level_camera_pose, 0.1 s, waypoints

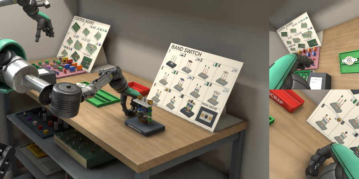R -15 666 1538, -1 100 0, 79 1 61, 17, tips 16 31 124, 24 63 125, 6 63 125, -10 43 56, -22 42 51. L -422 397 1798, 0 100 0, -39 0 -92, 96, tips 15 12 123, 21 -106 124, 4 -106 125, -13 -107 122, -28 -104 102. Base. Camera 1525, 0 34 94, 100 -1 0
R496667634499600500579501561017t500500500i500500500m500500500r500500500l500500500 L395599700500600500461500408096t500500500i500500500m500500500r500500500l500500500 B500500500

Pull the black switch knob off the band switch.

R496667634500600500579501562002t503524491i498488496m499489496l501499500 L395599699 B500501500
